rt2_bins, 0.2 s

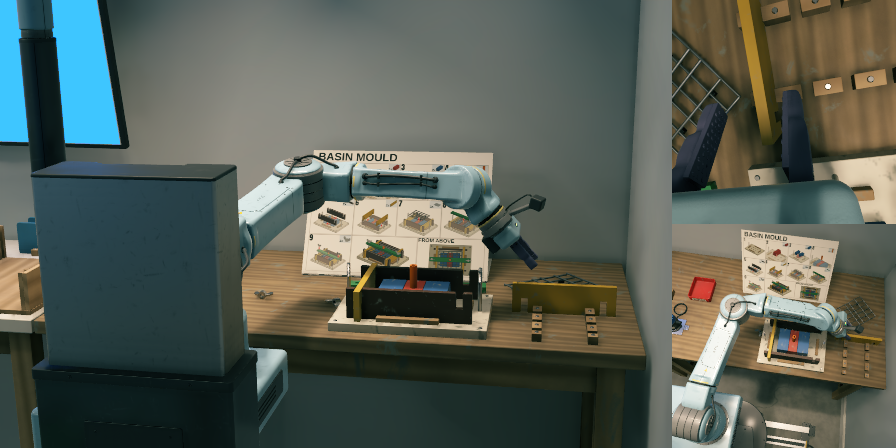R 480 -519 113, 0 -67 -74, -100 0 0, 46. Base. Camera -1351 -539 631, 95 21 -24, 21 -98 -2

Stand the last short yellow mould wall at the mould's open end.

0 139 97 115 128 128 128 169 128 128 128
